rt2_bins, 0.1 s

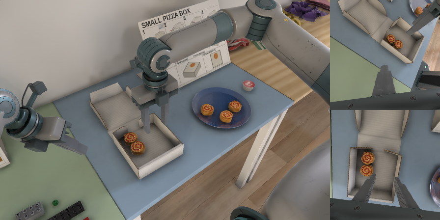R 523 70 829, 0 1 -100, 4 -100 -1, 55. L 527 305 863, 2 -47 -88, -68 -65 34, 0. Base. Camera 71 332 1421, 59 -39 -71, -54 -84 1

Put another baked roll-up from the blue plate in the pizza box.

0 128 109 128 128 128 128 146 128 128 128 128 128 128 254 128 128 128
